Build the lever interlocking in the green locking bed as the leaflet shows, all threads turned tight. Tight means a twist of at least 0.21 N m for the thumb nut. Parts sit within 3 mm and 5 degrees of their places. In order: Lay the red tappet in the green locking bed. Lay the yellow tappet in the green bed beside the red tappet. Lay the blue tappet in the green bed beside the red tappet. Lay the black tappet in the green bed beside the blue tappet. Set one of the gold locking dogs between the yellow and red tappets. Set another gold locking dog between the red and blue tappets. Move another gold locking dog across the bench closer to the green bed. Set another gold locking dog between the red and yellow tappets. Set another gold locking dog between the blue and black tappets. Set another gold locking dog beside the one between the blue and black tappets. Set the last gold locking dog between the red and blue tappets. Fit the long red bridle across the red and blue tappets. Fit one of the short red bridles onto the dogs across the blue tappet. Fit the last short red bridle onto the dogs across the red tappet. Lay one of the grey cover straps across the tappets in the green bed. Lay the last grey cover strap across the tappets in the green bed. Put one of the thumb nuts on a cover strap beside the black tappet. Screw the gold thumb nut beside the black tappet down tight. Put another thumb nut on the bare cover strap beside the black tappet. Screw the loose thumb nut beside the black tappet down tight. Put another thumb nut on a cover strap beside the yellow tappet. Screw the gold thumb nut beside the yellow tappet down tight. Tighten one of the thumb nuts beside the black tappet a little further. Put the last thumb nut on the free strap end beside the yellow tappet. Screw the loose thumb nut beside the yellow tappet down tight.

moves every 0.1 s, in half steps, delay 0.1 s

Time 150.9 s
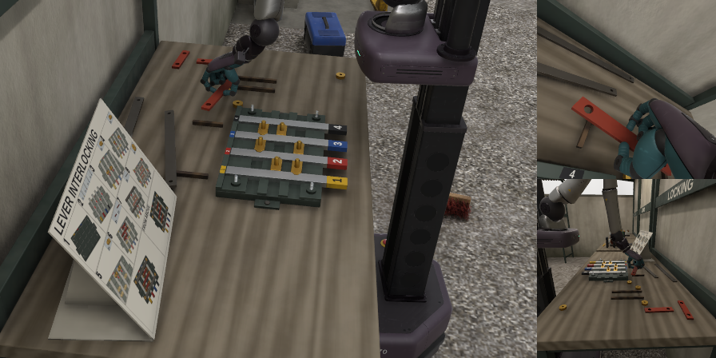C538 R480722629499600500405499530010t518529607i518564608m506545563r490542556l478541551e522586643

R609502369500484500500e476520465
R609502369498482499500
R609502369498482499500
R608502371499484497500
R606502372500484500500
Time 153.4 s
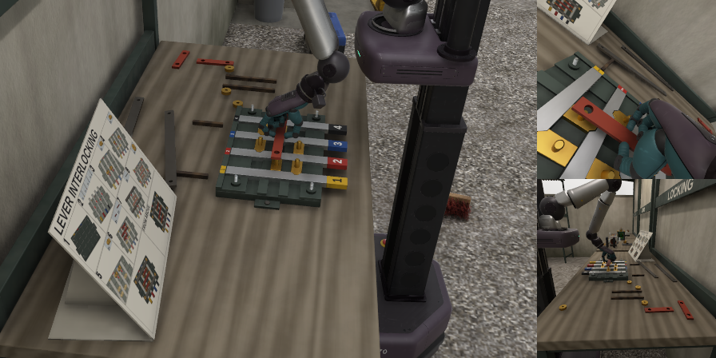C538 R516725586500600503400500509010t518529607i518564608m506545563r490542556l478541551e513599611

R503502497
hold
hold
hold
R502506495497498501500
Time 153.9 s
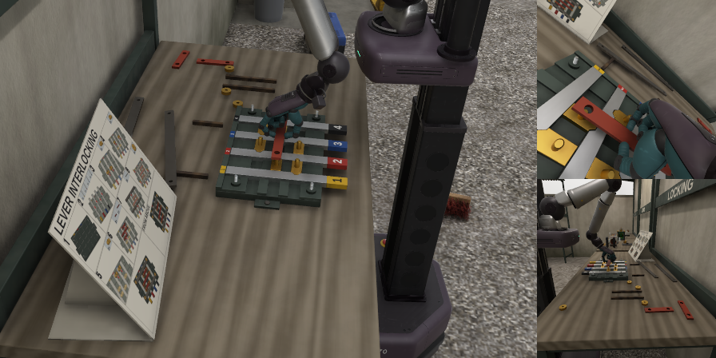C538 R517725586500600503400500509010t518529607i518564608m506545563r490542556l478541551e513599610

R503510493497496503500
R503512493
R502514495
R502514495
R502516495
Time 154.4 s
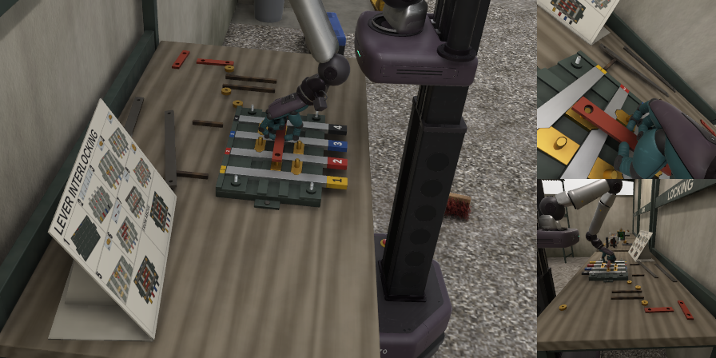C538 R517727586499600502400499507010t518529607i518564608m506545563r490542556l478541551e511602610

R502512495
hold
hold
hold
R503502497500486500500t500509496m500500499r500501499
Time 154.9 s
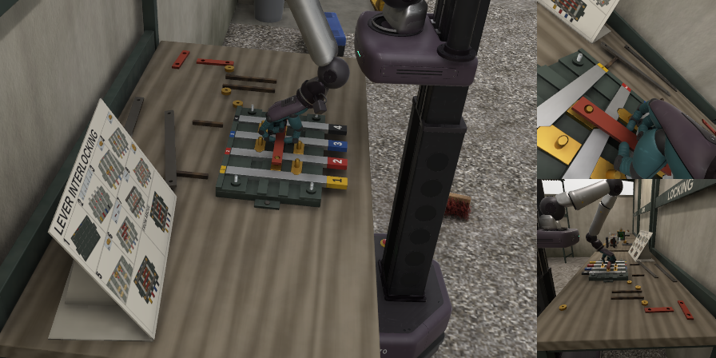C538 R517728585499600502400499507010t518529607i518564608m506545563r490542556l478541551e511604610

R503502497500470500500
R503500497500456500500
R504502495500450500500t498509496i502489494
R504506495500456500500
R502514495500466500500
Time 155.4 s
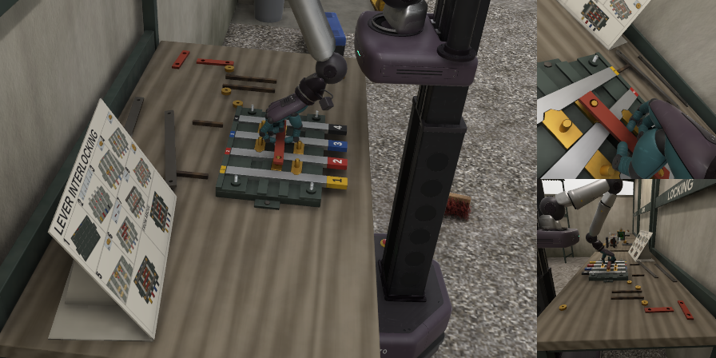C538 R517729586499600502402499480011t520528608i518563608m506545562r490543556l478541551e511601613

R502518495500478500500
R502522495498484499500
hold
hold
hold
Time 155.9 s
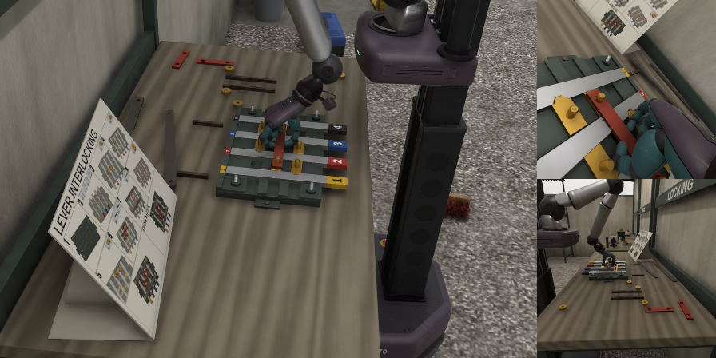C538 R516731586499600501405499470011t521528607i517565608m506545562r490543556l478541551e510603615

hold
R505506494t496507497i502491496
Rt499502499i501497499
Rt500499500i500501500
Rt500496501i500503500
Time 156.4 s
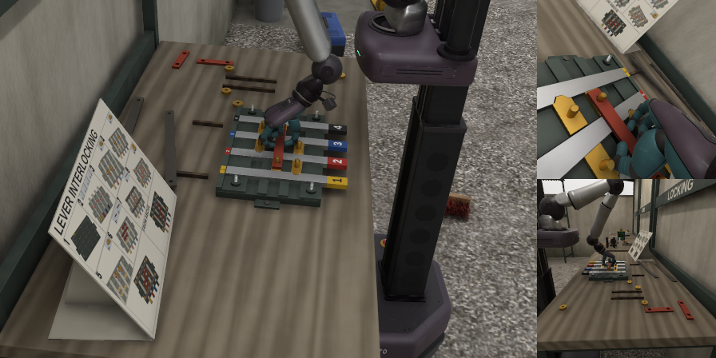C538 R517732586499600501405499470012t521528607i517565609m506545562r490543556l478541551e510604615

Rt500494502i499505500
Rt498494500i499507499m500499505r500498504l500500503
Rt497497499i499504499m500499506r500499504l500499503
Ri500501499m500500506r500498507l501498506
R502496496t498501499m500500506
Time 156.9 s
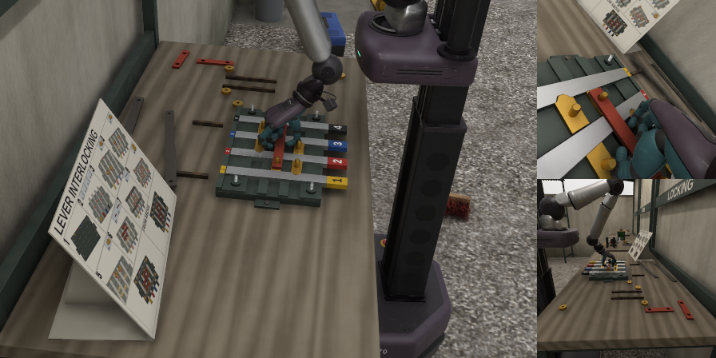C538 R517732586499600501405499469021t518521607i517572608m506544568r490541560l478540555e510604615

R501476498m500500506r500500503l500500503
R498454505498506499500r500500502l500500502
R483448543498522499500r500500502e534424581
R467456584499540497500e537430607
R454476622499556497500r500500501l501500501
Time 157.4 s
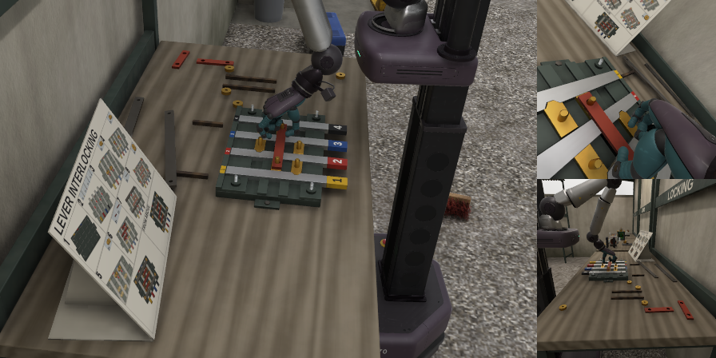C538 R514724592500600500402500479020t517522606i517572607m506544574r490540565l478539559e514594621

R448490641498562499500r500500501
R446498649500566500500
R443500650502568501500
R444502648502568501500
R444502648502568501500e535482579
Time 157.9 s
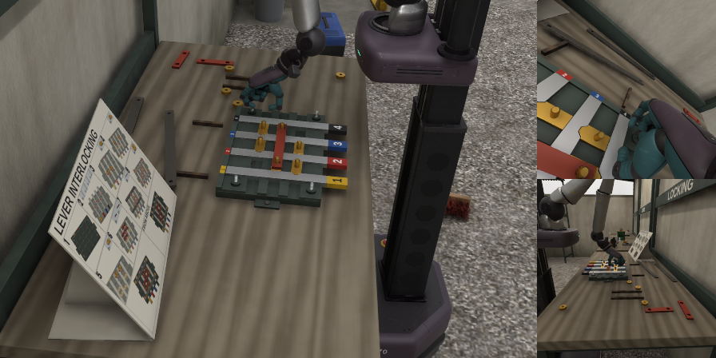C538 R503723623501600500403501525020t517522606i517572607m506544574r490540566l479539560e520587639

R445502651500568500500
R444500653500568500500
R444500653500568500500
R443500650502568501500
R443500650502568501500e496514518
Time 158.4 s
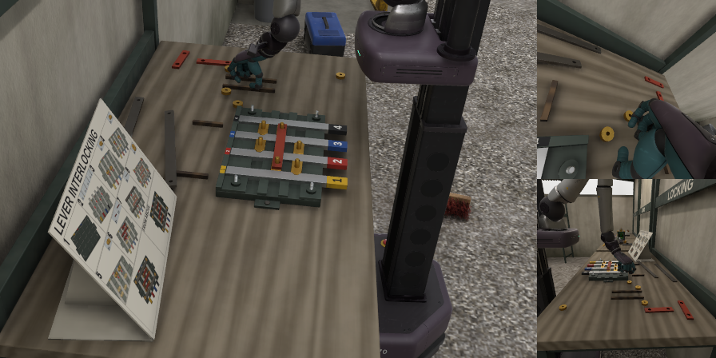C538 R491723655501600499426501568020t517522606i517572607m506544574r490540566l479539560e526584648

R446500649502568501500e484526510
R447502652502568501500e476538509
R447502652502568501500e470550517
R445500651502566501500e473564540
R446500649502566501500
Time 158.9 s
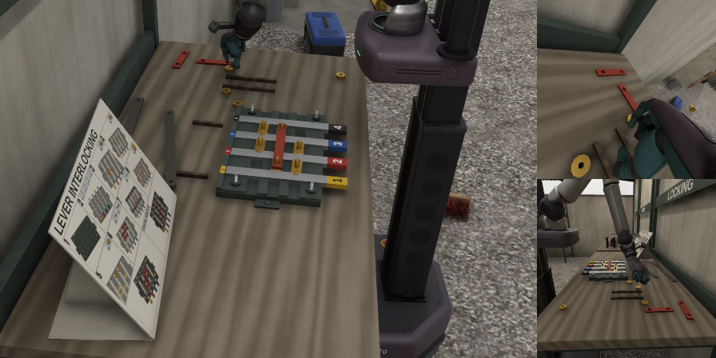C538 R478723687500600500467500594020t517522606i517572607m506544574r490540566l479539560e524587650

R447504647500566500500
R454512637500564500500
R467530602498548499500
R484544561500530500500
R496540524500514500500
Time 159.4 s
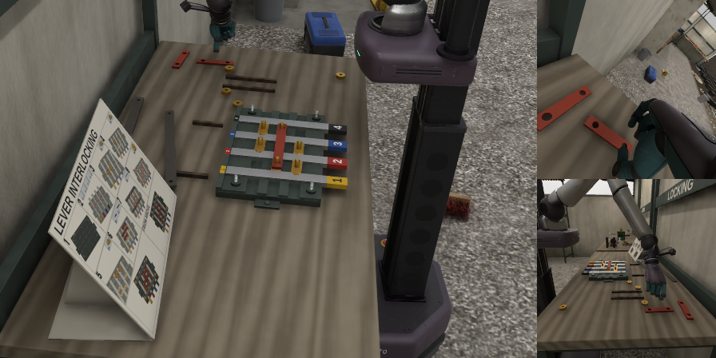C538 R469727714501600499505501600020t517522606i517572607m506544574r490540566l479539560e522601663

hold
hold
hold
hold
hold
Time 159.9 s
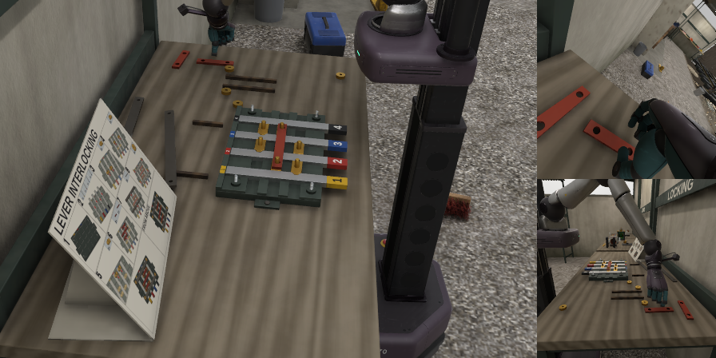C538 R468730715501600499508501600020t517522606i517572607m506544574r490540566l479539560e521604664

R502516495502500501500
R501530494
R501548494
R500554496
R502550496
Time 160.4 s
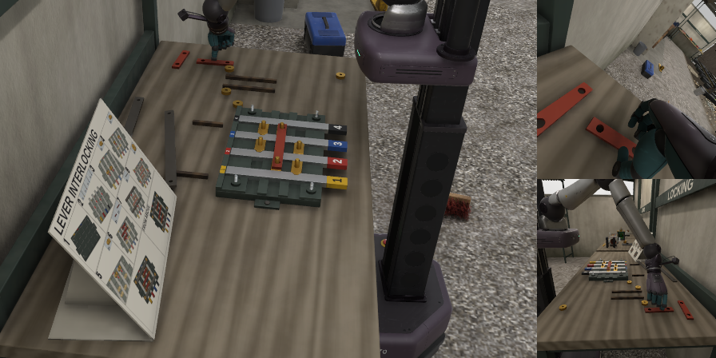C538 R468736715500600500508500600020t517522606i517572607m506544574r490540566l479539560e519609664

R502540495
R502524495
R502512495
hold
hold
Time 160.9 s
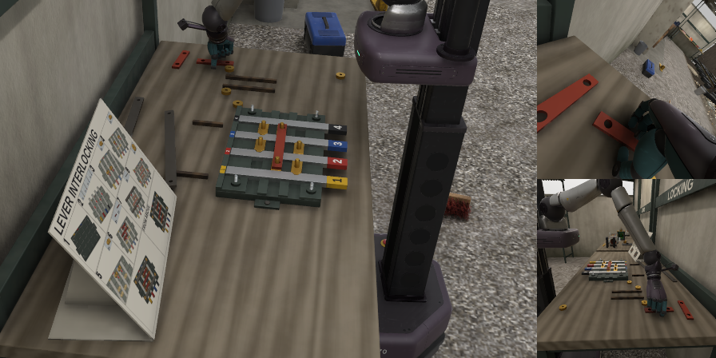C538 R467741715500600500508500600020t517522606i517571607m506544574r490540566l479539560e518613664

Rt500505500i500496501
hold
Ri500496501
Ri500495500
Rt500497500
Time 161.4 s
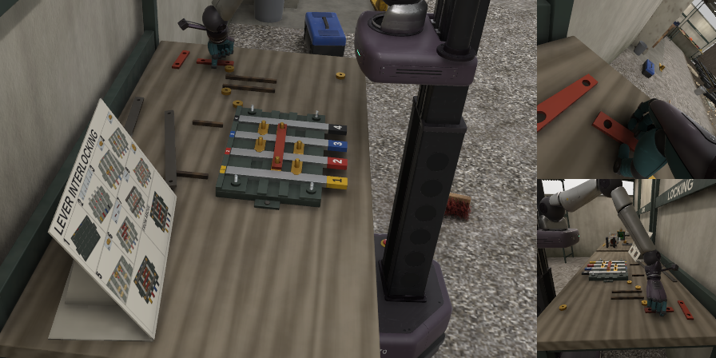C538 R468741715500600500508500600013t517527606i517566607m506544574r490540566l479539560e518614664

Ri501495500
Rt500499500i500499500
Rt500504499i500498499m500500499r500500499l500500499
Rt501508498i501495498m500500497r500500497l500500497
Rt501508498i501494498
